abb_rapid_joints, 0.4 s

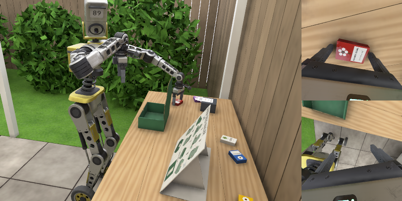R joints 99 61 -68 131 113 -109 44, 298 -220 353, 0 -1 -100, 51 -86 1, 110. L joints 75 30 -109 39 103 -63 -12, 564 334 16, 0 0 -100, -35 -94 0, 110. Torso joints 456. Base. Camera 742 -1380 749, -21 90 -39, 97 25 5
T_ROB_R: MoveAbsJ [98.5,61.3,-68.2,130.9,113.0,-109.1,43.9], vmax, fine, tool0;
T_ROB_R: g_MoveTo 109.7;
T_ROB_L: MoveAbsJ [74.7,29.8,-109.3,39.3,103.1,-62.9,-12.1], vmax, fine, tool0;
T_ROB_L: g_MoveTo 109.5;
Set_torso [456.1];
Set_base [0.0,0.0,0.0];

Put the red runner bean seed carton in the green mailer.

T_ROB_L: MoveAbsJ [74.6,29.8,-109.3,39.2,103.0,-62.8,-11.6], vmax, fine, tool0;
T_ROB_L: g_MoveTo 69.5;
